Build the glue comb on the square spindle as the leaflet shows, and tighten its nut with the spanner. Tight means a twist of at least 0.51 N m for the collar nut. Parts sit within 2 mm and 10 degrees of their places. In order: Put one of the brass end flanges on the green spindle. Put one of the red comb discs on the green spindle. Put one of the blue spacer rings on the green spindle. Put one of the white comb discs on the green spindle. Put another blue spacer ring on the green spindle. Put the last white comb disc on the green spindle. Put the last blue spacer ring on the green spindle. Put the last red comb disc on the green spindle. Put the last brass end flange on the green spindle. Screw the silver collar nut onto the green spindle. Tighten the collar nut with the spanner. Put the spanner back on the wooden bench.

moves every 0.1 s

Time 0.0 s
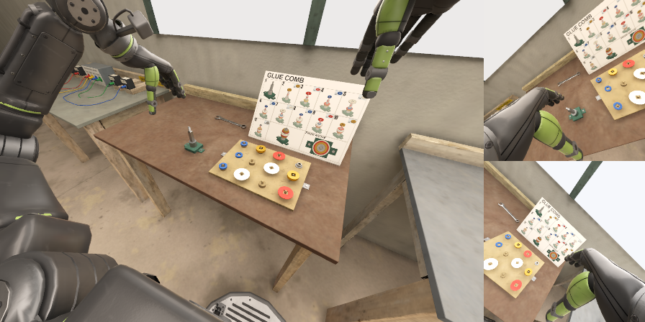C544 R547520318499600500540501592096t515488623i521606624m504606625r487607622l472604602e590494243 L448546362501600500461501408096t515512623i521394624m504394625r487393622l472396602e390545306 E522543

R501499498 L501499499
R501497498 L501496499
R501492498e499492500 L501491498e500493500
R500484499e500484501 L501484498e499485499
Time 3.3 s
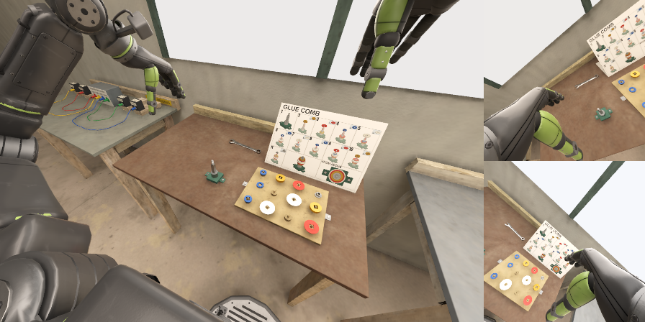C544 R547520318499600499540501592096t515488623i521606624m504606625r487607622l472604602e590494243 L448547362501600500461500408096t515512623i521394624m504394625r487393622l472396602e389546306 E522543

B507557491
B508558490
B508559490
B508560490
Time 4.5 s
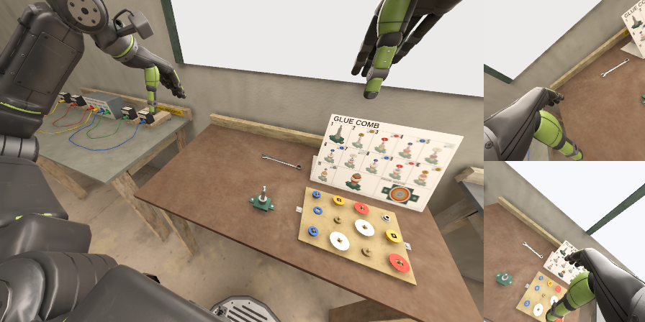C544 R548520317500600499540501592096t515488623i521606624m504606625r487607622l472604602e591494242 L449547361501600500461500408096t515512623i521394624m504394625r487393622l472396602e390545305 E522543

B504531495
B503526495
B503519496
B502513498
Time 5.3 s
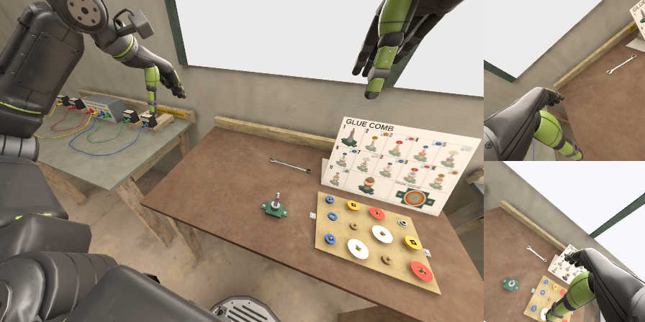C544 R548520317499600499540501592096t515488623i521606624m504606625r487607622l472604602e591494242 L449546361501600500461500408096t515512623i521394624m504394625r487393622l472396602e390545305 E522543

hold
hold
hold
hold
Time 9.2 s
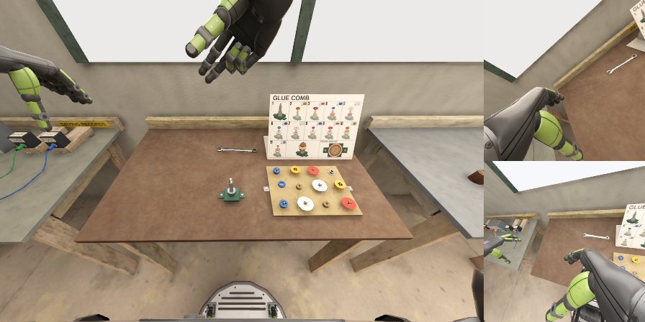C547 R482518320424550459493556583096t515488623i523606624m506606625r490540566l478539560e586504285 L402545334501600500498500400096t515512623i521394624m504394625r487393622l472396602e369544260 E500546

R481469495459514539500e515526513
R489462504452516540500e515528513
R500458515447517540500e516530511
R512460529442517540500e517532509
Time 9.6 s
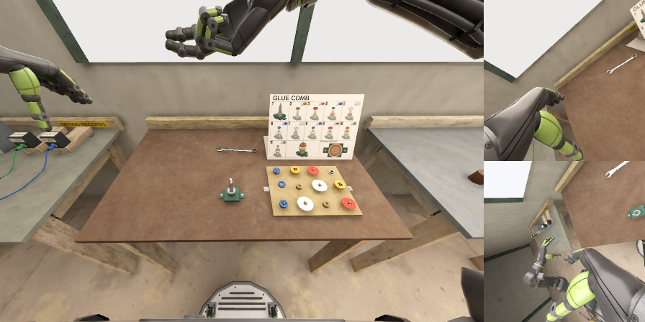C547 R478499325408469475462587533096t515488623i523606624m506606625r490540566l478539560e593515290 L402546334501600500498500400096t515512623i521394624m504394625r487393622l472396602e369544260 E500546

R523466542438517540500e517533507
R534477554435516538500e517534505
R544492563432515538500e516535504
R551510568430514538500e516533501
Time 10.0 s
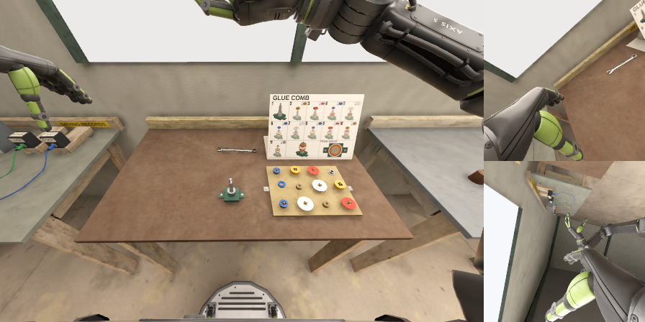C547 R495491352443434550418551474096t515488623i523606624m506606625r490540566l478539560e600529292 L402545334501600501498501400096t515512623i521394624m504394625r487393622l472396602e369545260 E500546

R556532569430514538500
R558552565431515537500
R557570557434517535500
R554582545439518531500
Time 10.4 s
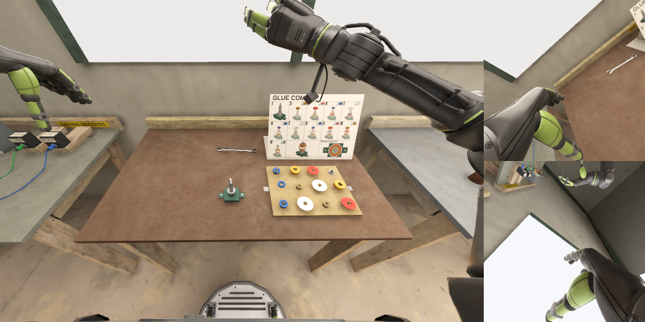C547 R521519381486497599405471486096t515488623i523606624m506606625r490540566l478539560e607543290 L402545334500600500498500400096t515512623i521394624m504394625r487393622l472396602e368544259 E500546

R552592533442520528500
R548594519447521524500
R544595506451522520500
R539589494455521517500
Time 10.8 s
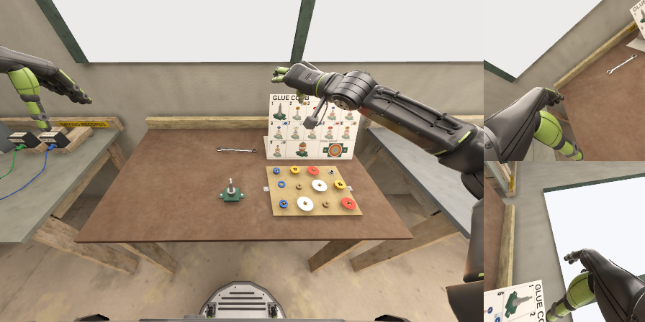C547 R542564386504567574426452547096t515488623i523606624m506606625r490540566l478539560e611553287 L402545334500600500498500400096t515512623i521394624m504394625r487393622l472396602e368544259 E500546

R534582485458521515500
R528571478463519512500
R524562474467518509500
R520551474472516507500
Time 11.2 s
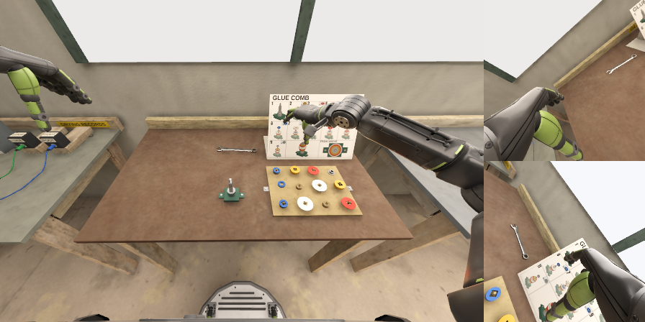C547 R553595374503596528453477585096t515488623i523606624m506606625r490540566l478539560e614559283 L402545334500600500498500400096t515512623i521394624m504394625r487393622l472396602e368544259 E500546

R516540475477513505500
R513531477481510503500
R509522482486508502500
R506514488491505502500
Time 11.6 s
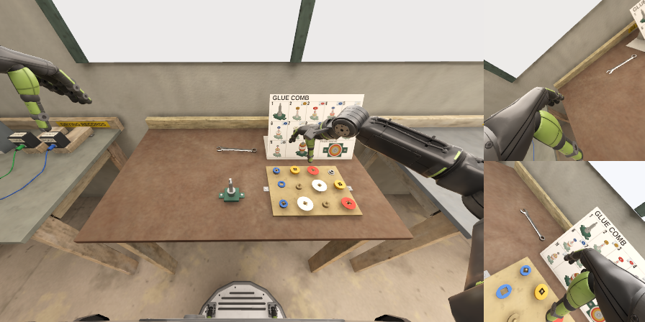C547 R558608365500600503467498594096t515488623i523606624m506606625r490540566l478539560e615562282 L402545334500600500498500400096t515512623i521394624m504394625r487393622l472396602e368545259 E500546

R503506493495502501500
hold
R500499499
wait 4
R501498498
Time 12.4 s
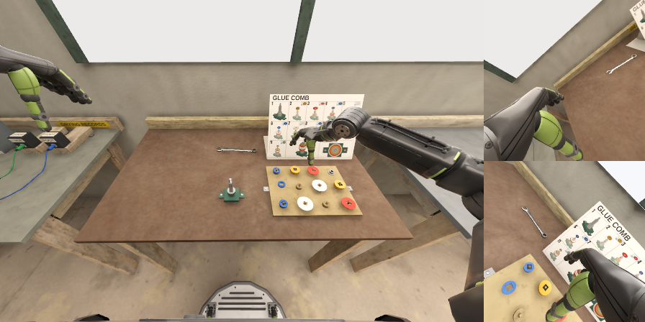C547 R558609363500600500468500595096t515488623i523606624m506606625r490540566l478539560e615562281 L402545334500600500498500400096t515512623i521394624m504394625r487393622l472396602e368544259 E500546

hold
hold
hold
R500504500t500509501i500488501m500491500
R500510501t500512501i500485501m500488500
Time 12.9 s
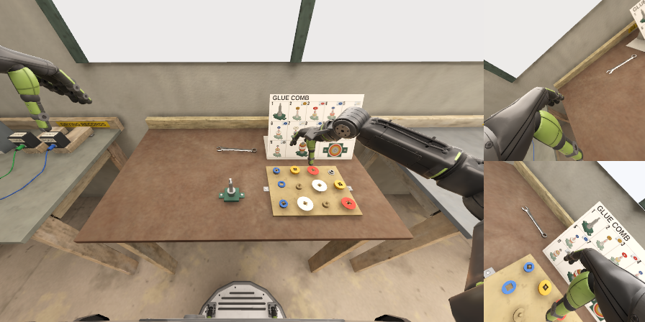C547 R558610363500600500468500595096t515490624i523602625m506604625r490540566l478539560e615562281 L402545334500600500498500400096t515512623i521394624m504394625r487393622l472396602e368544260 E500546

R501520502t500514501i500487500m500488500
R501526503t500512500i501489500m500488500
R500530504500501500500t500512500i501495500m500488500
R500529504t500505500i500495500m500494500
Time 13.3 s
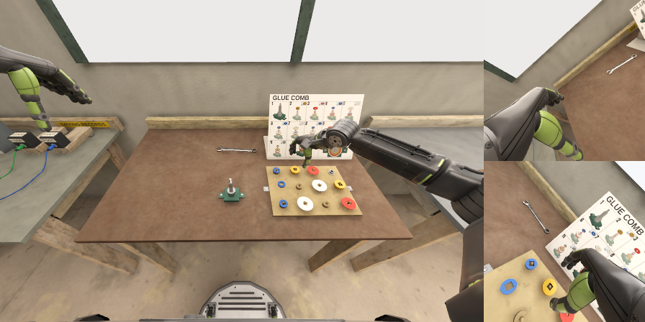C547 R558620365500600500468500595064t515508624i524585625m506587625r490540566l478539560e614567282 L402545334500600500498500400096t515512623i521394624m504394625r487393622l472396602e368544260 E500546

R501522503t500504500i500496500m500495500
R501514501501500500500t500504500i500497500m500498500l501500499
R501506500t501514499i499494500m500493499r500501498l501501498
Rt500504500i500497500m500497500r500501500l500500499
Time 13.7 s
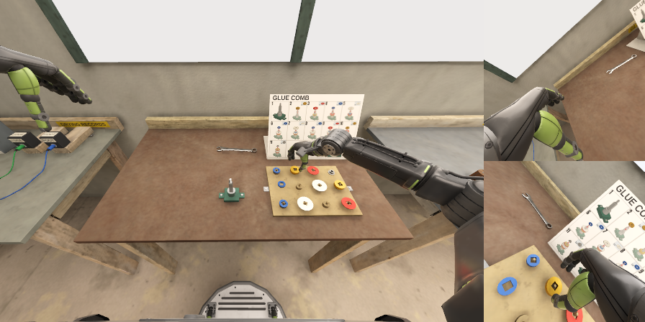C547 R559628366500600500468500595051t515515624i524581625m506581625r490540566l479539559e612570282 L402545334500600500498500400096t515512623i521394624m504394625r487393622l472396602e368544259 E500546

Rt500497500i500501500m501500500
Rm500502500r500500501l500500501
R500499499
R501502498500501500500
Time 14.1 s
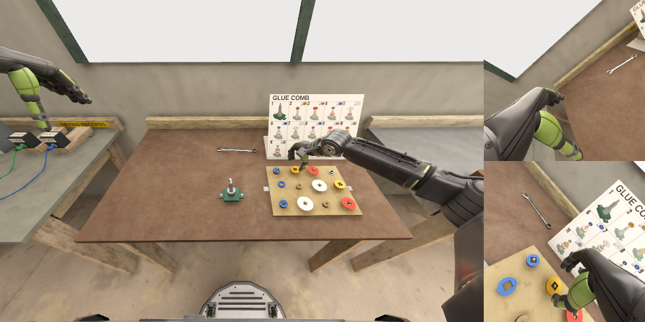C547 R559628366500600500468500595054t515513624i524581625m506581625r490540566l479539559e612570283 L402545334500600500498500400096t515512623i521394624m504394625r487393622l472396602e368544259 E500546

R502507497500502500500
R503513497500504500500
R503517497500505501500
R502516497
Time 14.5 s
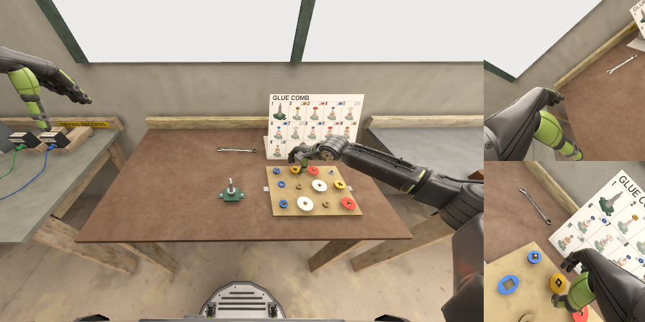C547 R559633365500600500473500596054t515512624i524581625m506581625r490540566l479539560e612572282 L402545334500600500498500400096t515512623i521394624m504394625r487393622l472396602e368545259 E500546

R501511498500501500500
R501505499
hold
hold
Rt500506500i500495500m500495500
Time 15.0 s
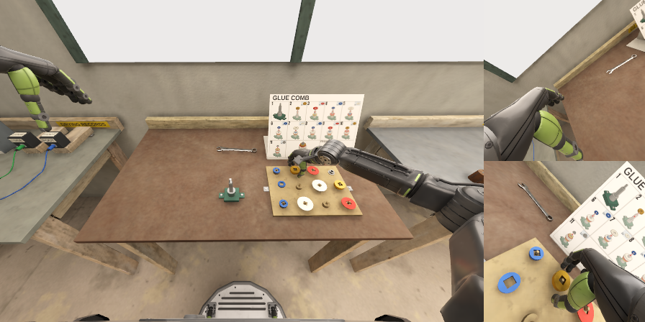C547 R560636365500600500474500597054t515512624i524581625m506581625r490540566l479539560e612574282 L402545334500600500498500400096t515512623i521394624m504394625r487393622l472396602e368544259 E500546

hold
Rt500505500i500495500m500495500
Rt500504500i500495500m500496500
Rt500504500i500495500m500496500
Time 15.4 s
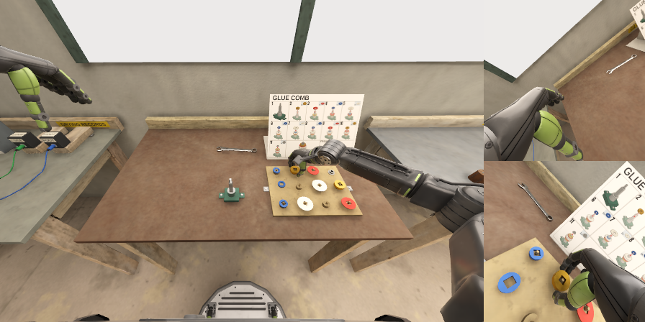C547 R560636365500600500474500597042t515518624i524575625m506575625r490540566l479539560e612574282 L402545334500600500498500400096t515512623i521394624m504394625r487393622l472396602e368544259 E500546

Rt500504500i500495500m500496500
Rt500499500i500499500m500496500
Rt500502500i500498500m500499500
Rt500508498i500497499m500499499r500500498l500500499
Rt501513498i499495499m500497499r500500497l501500497
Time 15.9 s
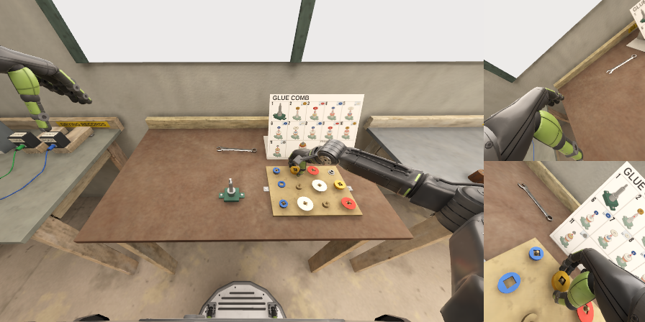C547 R560636365500600500474500597038t515520624i524572626m506572625r490540566l479539559e612574282 L402545334500600500498500400096t515512623i521394624m504394625r487393622l472396602e368544259 E500546

Ri499495499m500496499r500500497
R500493499t501511498i499493499m500494499r500500497l501501497
R499486499r500500497
R494476497r500500497l500500498
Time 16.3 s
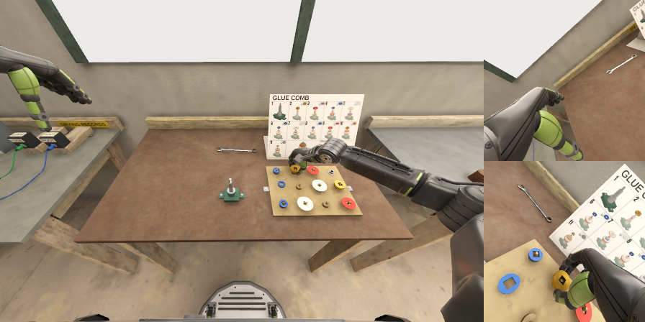C547 R559634365500600500474500597036t515521624i524572626m506572625r490540562l479540556e612573282 L402545334500600500498500400096t515512623i521394624m504394625r487393622l472396602e368544259 E500546

R485470493r500500497l500500498
R470472489
R457478485r500501497l500501498
R450482482e483496519
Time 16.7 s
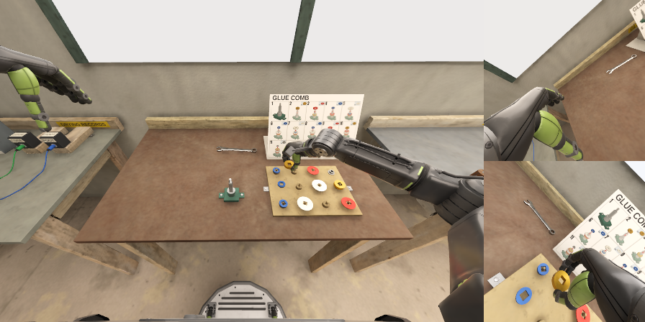C547 R547623361500600500474500597036t515521624i524572626m506572625r490540558l479540553e610571285 L402545334500600500498500400096t515512623i521394624m504394625r487393622l472396602e368544260 E500546

R450483482500501500500
R451483482r499501499l500501498
R451482482
R451482482
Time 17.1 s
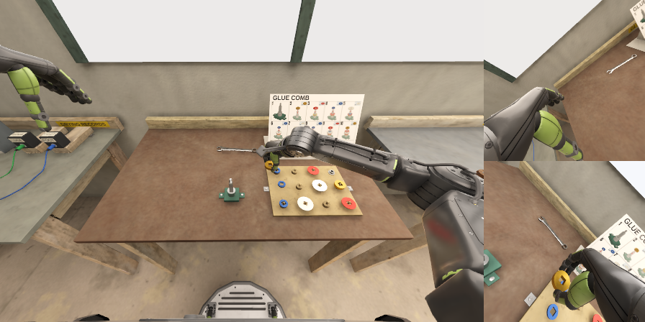C547 R525616354500600500475500597036t515521624i524572626m506572625r490542557l478542551e600570294 L402545334500600500498500400096t515512623i521394624m504394625r487393622l472396602e368544259 E500546

R451482482499501500500r500502499
R451482482e462493523
R452483483e462493520
R457486484e464495516
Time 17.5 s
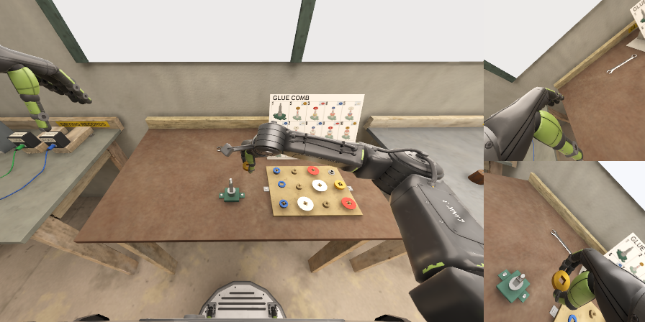C547 R504609347501600500476500597036t515521624i524572626m506572625r490543556l478542551e584568304 L402545334500600500498500400096t515512623i521394624m504394625r487393622l472396602e369544259 E500546

R464491486500500501500e468497512
R478500491e478499507
R491506496e490505502
R499505498e496505500
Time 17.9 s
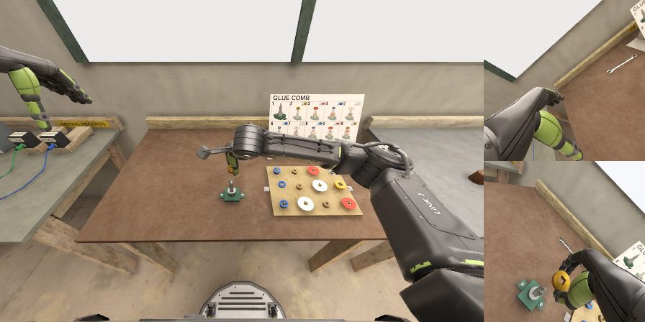C547 R493608344500600500476500597036t515521624i524572626m506572625r490543556l478542551e575568308 L402545334501600500498500400096t515512623i521394624m504394625r487393622l472396602e369544260 E500546

Re499501500
hold
hold
R500500496
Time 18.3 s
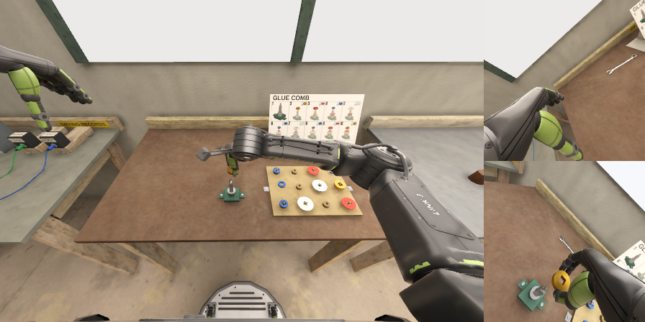C547 R493609344500600500476500597036t515521624i524572626m506572625r490543556l478542551e575568308 L402545334500600500498500400096t515512623i521394624m504394625r487393622l472396602e369544259 E500546

R499502493
R497504489
R496505486501500499500
R496504487501499499500
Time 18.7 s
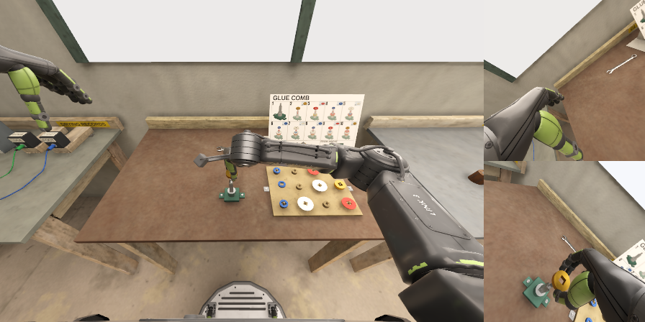C547 R491611340501600501476500597036t515521624i524572626m506572625r490543556l478542551e574569308 L402545334501600500498500400096t515512623i521394624m504394625r487393622l472396602e369544259 E500546

R497503491
R500506495
R501510498
R502513500
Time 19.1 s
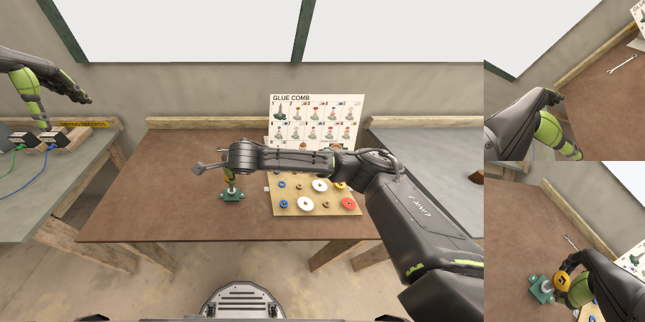C547 R490614338501600501475499597036t515521624i524572626m506572625r490543556l478542551e573571308 L402545334501600500498500400096t515512623i521394624m504394625r487393622l472396602e369544260 E500546

R501514500
R501513499
R501512499
R501515499
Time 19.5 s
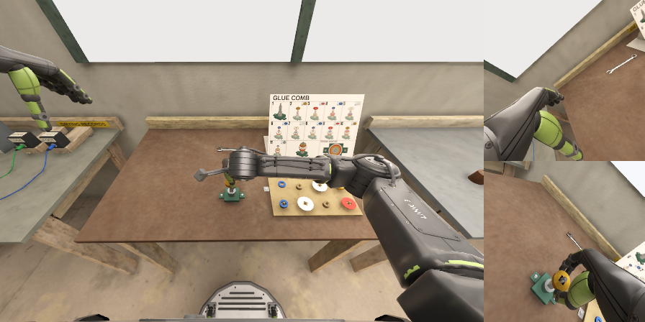C547 R490621338501600501475500597036t515521624i524572626m506572625r490543556l478542551e573575307 L402545334500600500498500400096t515512623i521394624m504394625r487393622l472396602e369544260 E500546

R501519499e499507498
R501519499
R501518499
R501514499
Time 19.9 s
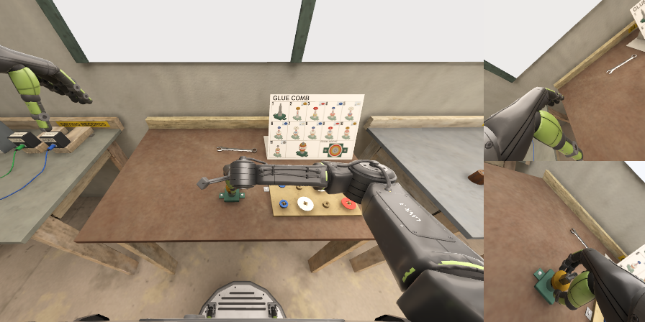C547 R490629338501600501475500597036t515521624i524572626m506572625r490543556l478542551e573579305 L402546334500600500498500400096t515512623i521394624m504394625r487393622l472396602e369544259 E500546

R501509499
hold
R501500499
hold
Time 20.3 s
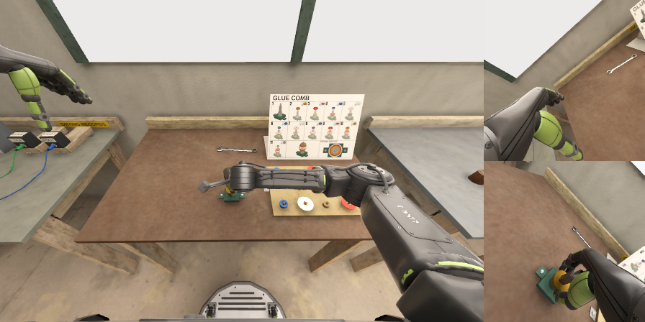C547 R490632338501600501475500597036t515521624i524572626m506572625r490543556l478542551e573580305 L402546334500600500498500400096t515512623i521394624m504394625r487393622l472396602e369544259 E500546

hold
Rt500506499i500497499m500497499
Rt500499500i500499500m500499500
Rt500498500i500502500m500502500
Rt500496500i500504500m500504500
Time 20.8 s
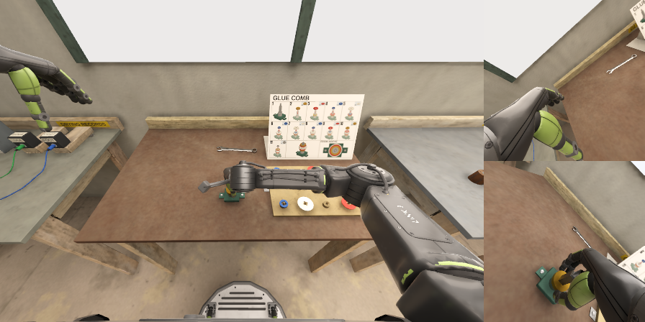C547 R490632338501600501475499597039t515519624i524573626m506573625r490543556l478542551e573580305 L402546334501600500498500400096t515512623i521394624m504394625r487393622l472396602e369544259 E500546

Rt500490500i500511500m500511500r500499502l500499501
Rt500489500i500512500m500512500r500498505l501498505
Rt500493500i500508500m500508500r500499504l500499504
Rr500497504l501498504
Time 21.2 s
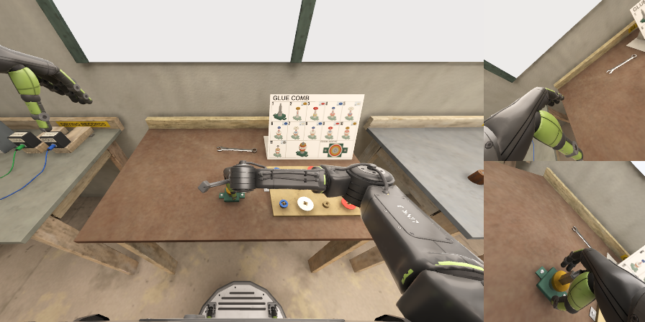C547 R490632338501600501475499597061t515509624i524585626m506585625r490542560l478540554e573580305 L402546334501600500498500400096t515512623i521394624m504394625r487393622l472396602e369544260 E500546

Rr500498504l500499504
Rl501499504
Rr500500502
Rr500500502
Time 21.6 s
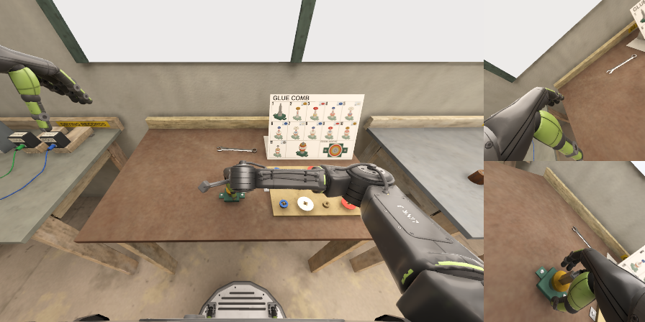C547 R490632338501600501475499597062t515508624i524585626m506585625r490540564l479539559e573580305 L402546334501600500498500400096t515512623i521394624m504394625r487393622l472396602e369544260 E500546

R501496499
R501491499
R501483499
R501473498
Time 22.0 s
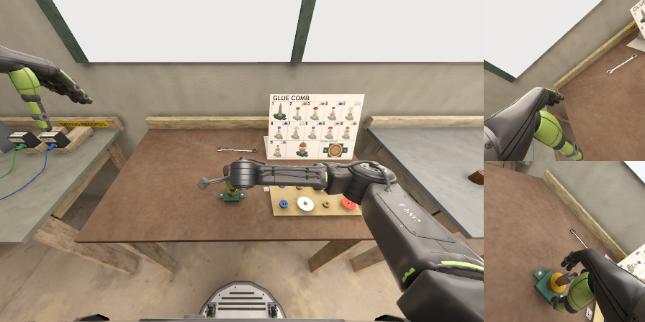C547 R490627338501600501475499597062t515508624i524585626m506585625r490540565l479539559e573579305 L402546334500600500498500400096t515512623i521394624m504394625r487393622l472396602e369544260 E500546

R501466498
R502462499e498477507
R511466502500502500500e506479504
R527476508500505500500
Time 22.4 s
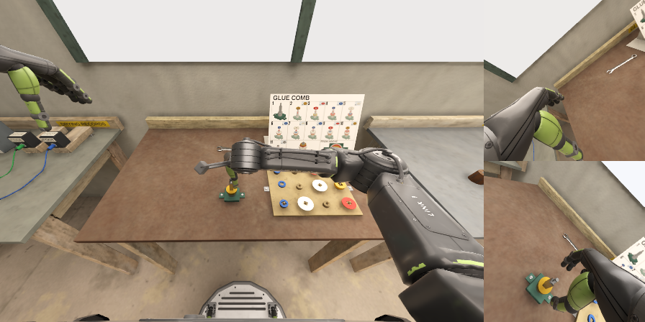C547 R494612339501600501477499597062t515508624i524585626m506585625r490540565l479539559e575571307 L402545334501600500498500400096t515512623i521394624m504394625r487393622l472396602e369544260 E500546

R539488512500506500500
R546499514499507500500
R549504515499508500500
R549506515500508500500e534499483
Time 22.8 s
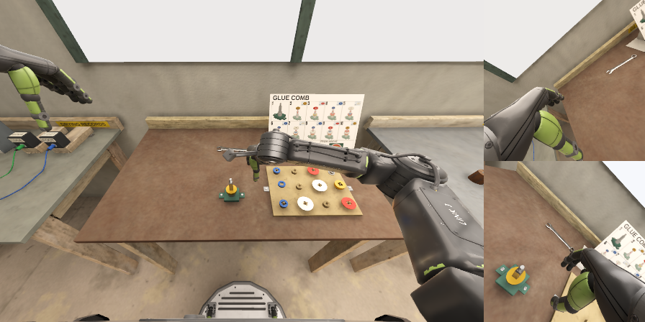C547 R513612345501600500489500599062t515508624i524585626m506585625r490540565l479539559e588570302 L402545334500600500498501400096t515512623i521394624m504394625r487393622l472396602e368544260 E500546

R548506515501508500500e533497482
R549506515500508500500
R549506515500508500500
R549505515500508500500
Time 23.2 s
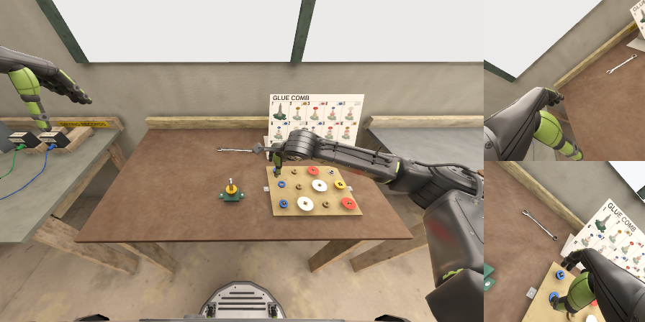C547 R534615352501600500501500600062t515508624i524585626m506585625r490540565l479539559e602569293 L402546334501600500498500400096t515512623i521394624m504394625r487393622l472396602e368545259 E500546

R549506515500508500500
R549506515500509500500e520498482
R548507515501509500500e517496484
R548508515501508500500
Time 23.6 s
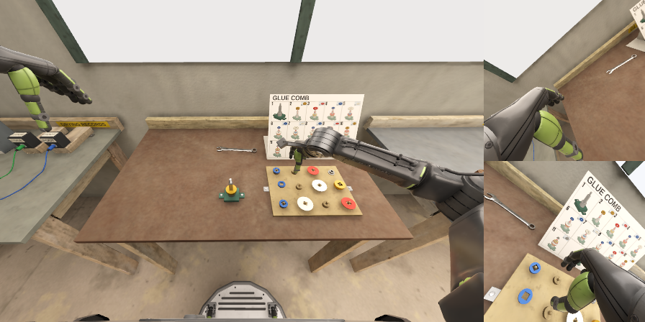C547 R555619358501600500513500599062t515508624i524585626m506585625r490540565l479539559e611568285 L402545334500600500498501400096t515512623i521394624m504394625r487393622l472396602e368545259 E500546

R547511514500508500500
R546515514500508501500
R542518513500508500500
R535518511500507500500
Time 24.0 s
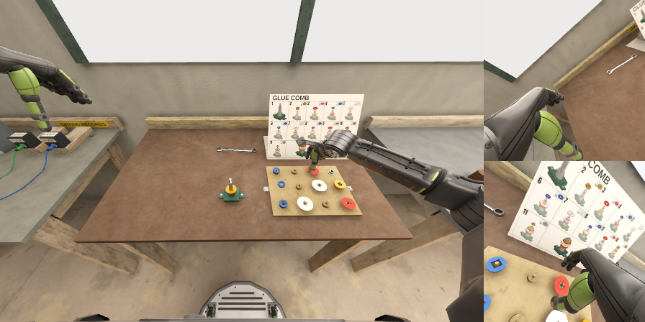C547 R574626364500600499525501597062t515508624i524585626m506585625r490540565l479539559e615570280 L402545334500600500498500400096t515512623i521394624m504394625r487393622l472396602e368545260 E500546

R525514508501505500500
R516509504501503500500
R508504501
hold
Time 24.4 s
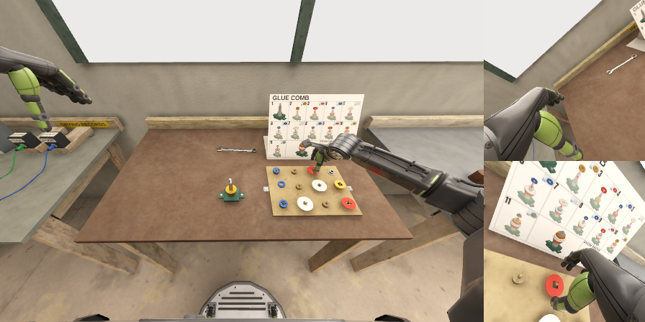C547 R580630366500600500528500596062t515508624i524585626m506585625r490540565l479539559e615571278 L402545334500600500498500400096t515512623i521394624m504394625r487393622l472396602e368545259 E500546

R501499499
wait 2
R500500499500498500500
R500501499500495500500
R501502498500490500500
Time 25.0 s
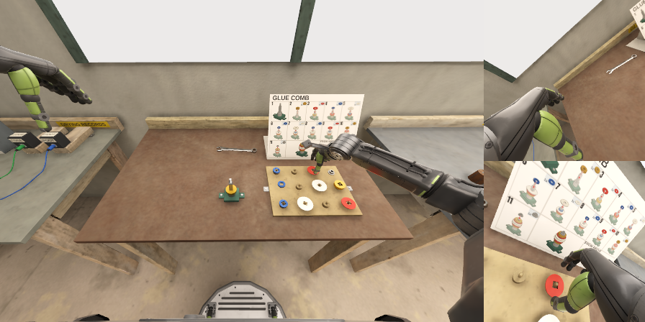C547 R580630366500600500525500597062t515508624i524585626m506585625r490540565l479539559e616571278 L402545334500600500498500400096t515512623i521394624m504394625r487393622l472396602e368545259 E500546

R501502498500486500500e504494497
R501503498500484499500
R501503498501484500500
R501504498501484500500
